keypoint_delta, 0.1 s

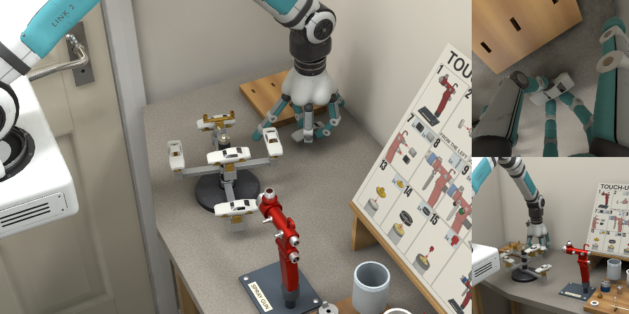R 101 1001 1217, 0 100 0, 50 0 -86, 28, tips 0 -19 146, 100 -33 140, 13 19 146, -13 20 145, -101 -33 139. Base. Camera 1030, -3 66 75, 100 4 0

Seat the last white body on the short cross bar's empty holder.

R500462500507500486492500512t500508496i498500501m497493497r502494498l501501500 B500500500
